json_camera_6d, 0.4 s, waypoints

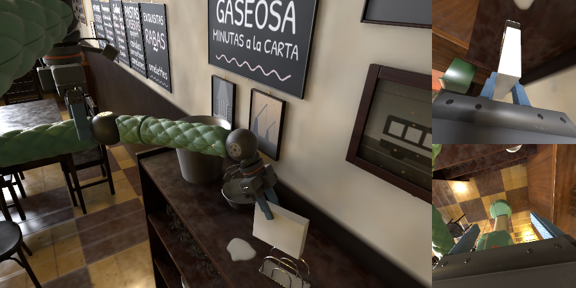R -278 -44 575, 0 88 47, 53 40 -75, 110. L 159 189 796, 43 90 11, 61 -38 70, 32. Camera 780, 0 -88 -47
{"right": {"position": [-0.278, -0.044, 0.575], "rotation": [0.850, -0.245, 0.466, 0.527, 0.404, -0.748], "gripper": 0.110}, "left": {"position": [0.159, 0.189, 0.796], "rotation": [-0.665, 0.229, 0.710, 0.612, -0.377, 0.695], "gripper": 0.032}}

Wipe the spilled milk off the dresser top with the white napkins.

{"right": {"position": [-0.278, -0.045, 0.577], "rotation": [0.850, -0.246, 0.466, 0.527, 0.403, -0.749], "gripper": 0.110}, "left": {"position": [0.056, 0.169, 0.822], "rotation": [-0.670, 0.237, 0.703, 0.606, -0.372, 0.703], "gripper": 0.022}}
